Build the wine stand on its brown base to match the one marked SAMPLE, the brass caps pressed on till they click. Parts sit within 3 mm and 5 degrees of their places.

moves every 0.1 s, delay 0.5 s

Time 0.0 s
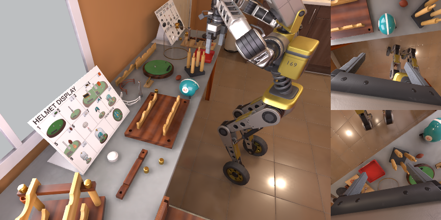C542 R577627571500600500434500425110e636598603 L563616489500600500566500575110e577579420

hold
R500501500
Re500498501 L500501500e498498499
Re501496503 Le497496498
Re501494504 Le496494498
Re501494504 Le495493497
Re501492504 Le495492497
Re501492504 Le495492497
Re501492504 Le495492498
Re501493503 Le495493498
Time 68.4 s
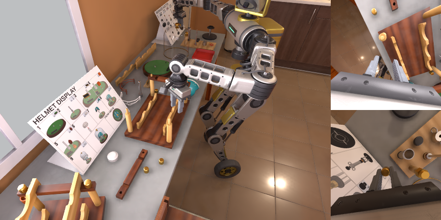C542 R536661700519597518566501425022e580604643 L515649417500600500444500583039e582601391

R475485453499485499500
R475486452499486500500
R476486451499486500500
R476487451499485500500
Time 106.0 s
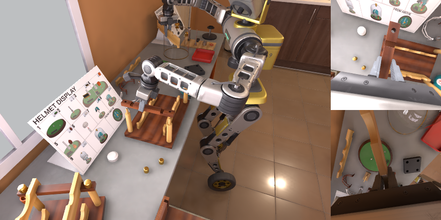C542 R506636577499600500593501537012e567595615 L477646412476597508532500595025e552599370

L500510500
L500509500
L500508500
hold
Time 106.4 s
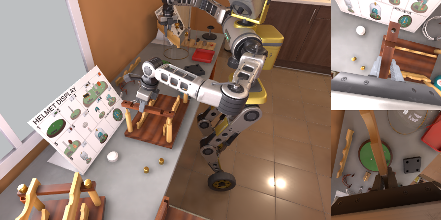C542 R506636577499600500593501537012e567595615 L477648412476597508532500595025e552600370

L500501500
hold
hold
L500505500500500499500
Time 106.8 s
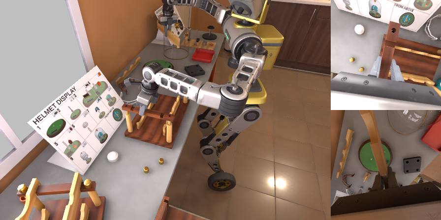C542 R506636577499600500593501537012e567595615 L477653412476597508532500595025e552601370

L500510500
L500512500
L501511500
L501508500
L500505500
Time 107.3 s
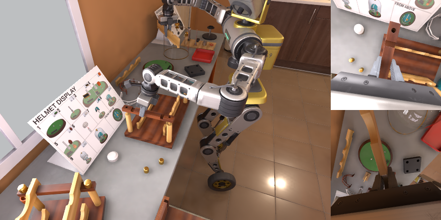C542 R506636577499600500593501537012e567595615 L477654412476597508532500595025e552602370

L500503500
hold
hold
L501502499500500499516
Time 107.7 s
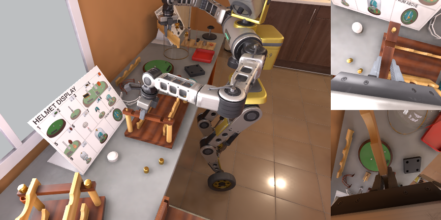C542 R506636577499600500593501537012e567595615 L477658412477597508532500595025e552603371

hold
hold
hold
L500497500
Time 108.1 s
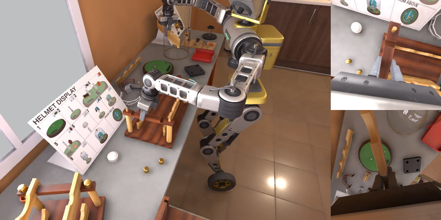C542 R506636577499600500593501537012e567595615 L477659412476597508532500595025e552603370

L500486499
L500474497500499500503
L500472490499495499500
L501479482499489497503
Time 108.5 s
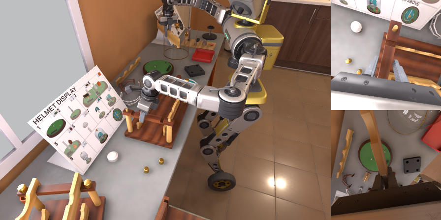C542 R506636577499600500593501537012e567595615 L477660412476597508532500595041e552603370

L502490474499485496500
L503500469500483496500
L503506468500482496500
L503510468500482495500
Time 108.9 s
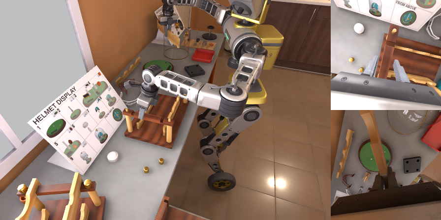C542 R506636577499600500593501537012e567595615 L477653411476597508531500595044e552602370

L503513470500482495500
L503515472500482496503
L503517473500482496500
L503520475500482496500
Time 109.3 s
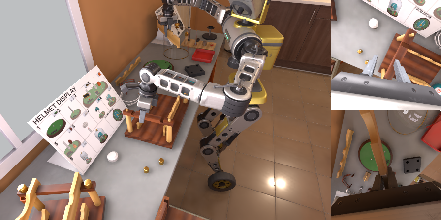C542 R506636577499600500593501537012e567595615 L478649399481598502509499600047e554600369

L502523477501482496500
L502523478501483496500
L502523479502483496500
L502524480502482496500
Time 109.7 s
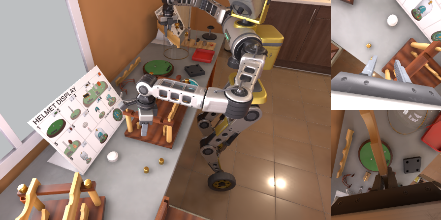C542 R506636577499600500593501537012e567595615 L479655387487599498481499598050e555602369

L503524479502482497500
L502524480502484497500e495504504
L501524484501490498500
L500523490500496500500
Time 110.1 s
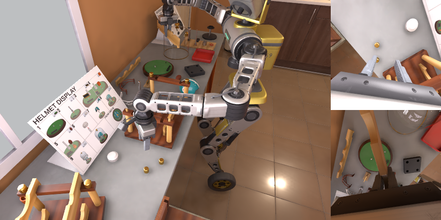C542 R506636577499600500593501537012e567595615 L480665376495600497456500590050e555604369

L501515495
L501505498500500500500
hold
hold
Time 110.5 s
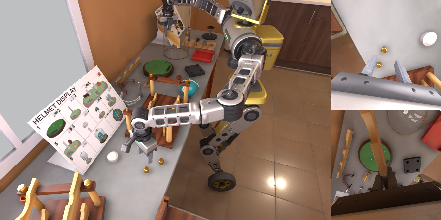C542 R506636577499600500593501537012e567595615 L481675368500600500435500576050e552607371

L499513501
L499526501
L500530501
L500526500500500501500
L500520500
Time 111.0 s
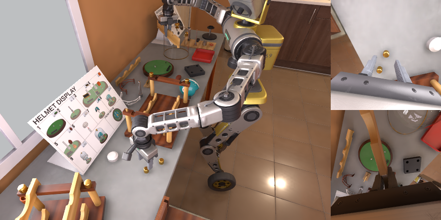C542 R506636577499600500593501537012e567595615 L481681366500600500434500575050e551609372

L500514500
hold
L500502500
hold
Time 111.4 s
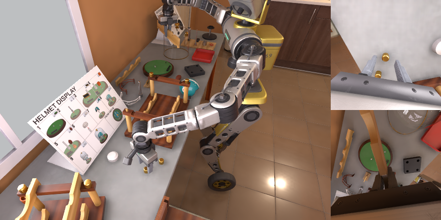C542 R506636577499600500593501537012e567595615 L481689366501600500434500575050e549612374

hold
L500500500500500500460
L500500500500500500460
L500500500500500500460
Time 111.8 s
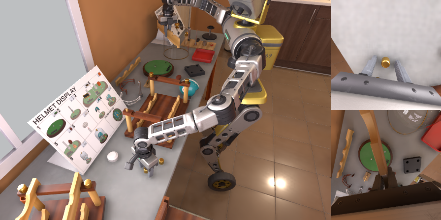C542 R506636577499600500593501537012e567595615 L481695366500600500434500575050e548615375

L500500500500500500490
L500499500500500500490
L500499500500500500490
hold
hold
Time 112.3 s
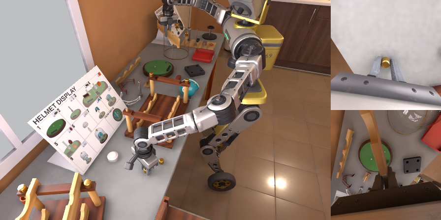C542 R506636577499600500593501537012e567595615 L481696366500600500434500575022e548615375

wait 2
L499487503500501500500
L497473507500502500500
L492463517500505500500
L488460528500508500500
L485458533500509499500
L485458533500509499500
L485459534500510500500
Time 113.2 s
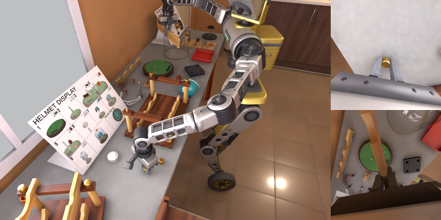C542 R506636577499600500593501537012e567595615 L481694367500600500435500576022e548614374

L485461535500510500500
L484464537500511500500
L483467540500511500500
Re500499500 L482470542500512500500e477486522
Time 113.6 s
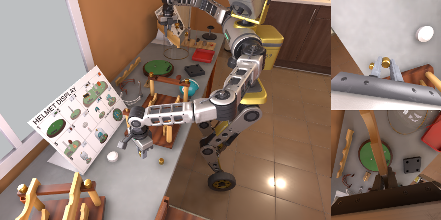C542 R506636577499600500593501537012e567595615 L476677377500600500443500582022e547608374

L481473544500513500500e475485526
L481477543500513500500
L482481540501512500500
L488493527501508500500
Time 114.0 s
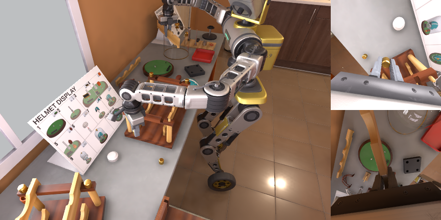C542 R506636577499600500593501537012e567595615 L470660392500600500456500590022e541603379

L494506513500504500500
L498508504
hold
hold
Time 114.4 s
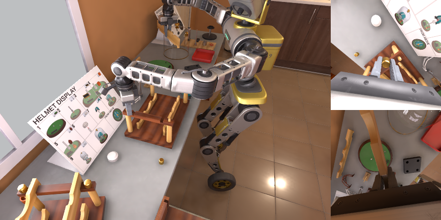C542 R506636577499600500593501537012e567596615 L462648411500600500473500596022e531597389

hold
L500505499
L501510499
L501511499
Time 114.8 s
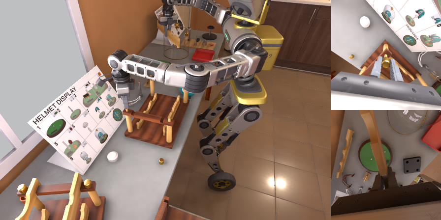C542 R506636577499600500593501537012e567595615 L458648419500600500481500598022e527597395

L500509499
L500508500
L500507500
L500504500
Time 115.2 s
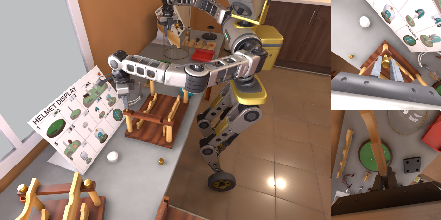C542 R506636577499600500593501537012e567595615 L458649419500600500481500598022e527598395

hold
hold
L500503500
L500506500
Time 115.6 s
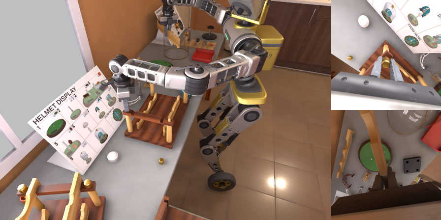C542 R506636577499600500593501537012e567595615 L458653418500600500481500598022e527600395

L500507500
L500506500
hold
hold
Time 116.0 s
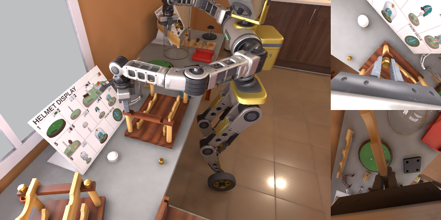C542 R506636577499600500593501537012e567595615 L458654418500600500481500598022e527600395

L501503500
L501501500
L500499500
L500497500
hold
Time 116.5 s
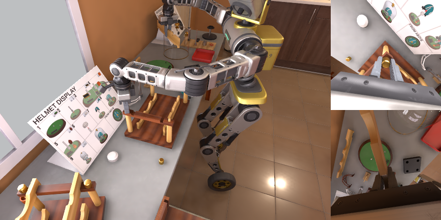C542 R506636577499600500593501537012e567595615 L458656418500600500481500598022e527601395

hold
hold
L500501500
L500503500500500500516
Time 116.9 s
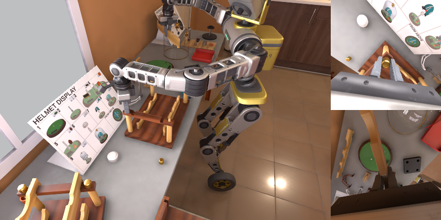C542 R506636577499600500593501537012e567596615 L458655418500600500481500598022e527601395

hold
hold
hold
L501498499
L501487499
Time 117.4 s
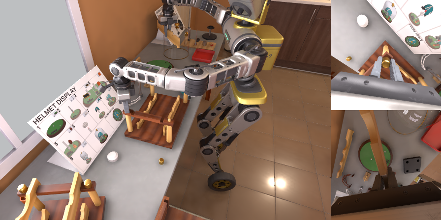C542 R506636577499600500593501537012e567595615 L458655418500600500481500598023e527601395

L502474498500499500504
L510469490501498499500
L520474479501497496511
L528490469501495494500
L533506465502493493500
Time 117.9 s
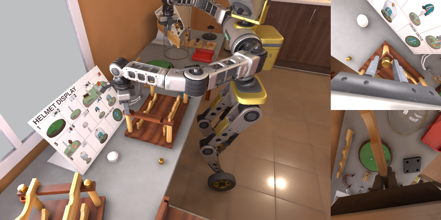C542 R506636577499600500593501537012e567595615 L459655418500600500481500598038e527601395

L535518463502493493500
L534523464502493493500
L532528467502494494500
L530532469502495495500
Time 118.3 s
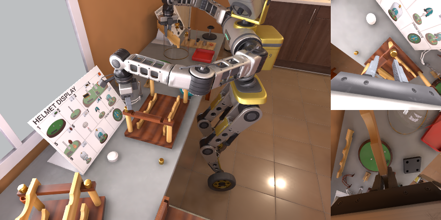C542 R506636577499600500593501537012e567595615 L464644412503600501477500597048e530596391

L528535471502495495500
L527536472502495495500
L526537472502495495500
L525537474502495495500
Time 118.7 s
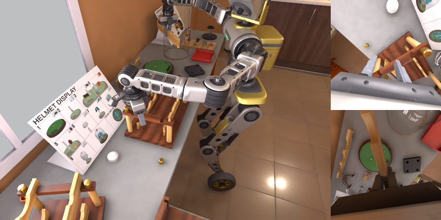C542 R506636577499600500593501537012e567595615 L479651396513599505467500594049e541599379

L518533481501496497500
L509526490
L503514496500500499500
hold
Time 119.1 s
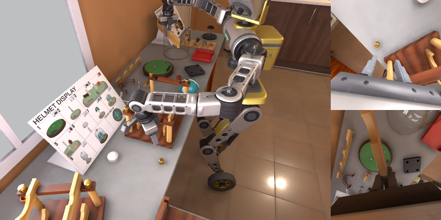C542 R506636577499600500593501537012e567595615 L491667384520598509460500592049e550604372

L500500500500500500500
hold
L500501500
L499509500e498499502
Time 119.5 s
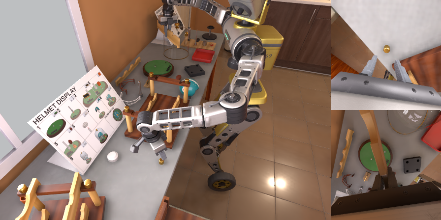C542 R506636577499600500593501537012e567595615 L497679377523597511456500590049e555608369

L499519501
L500525501
L501526500500500501500
L500520500
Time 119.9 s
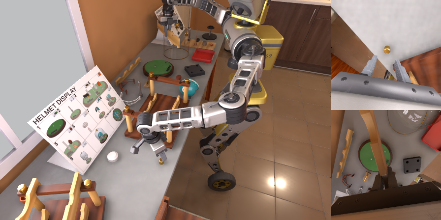C542 R506636577499600500593501537012e567595615 L497680377523597511456500590049e554609370

L500514500
L500511500500500500500
L500509500
hold
